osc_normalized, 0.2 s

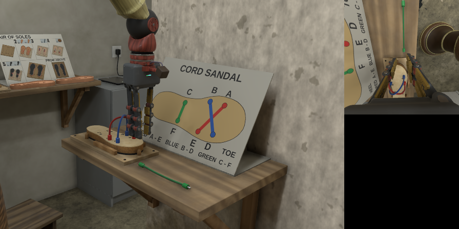R 584 4 105, 0 -1 -100, -100 -1 0, 30. Camera -31 -711 407, 69 67 -26, 71 -71 4

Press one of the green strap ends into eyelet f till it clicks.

[-0.037, -0.129, -0.178, 0.052, 0.001, -0.001, 0.55]
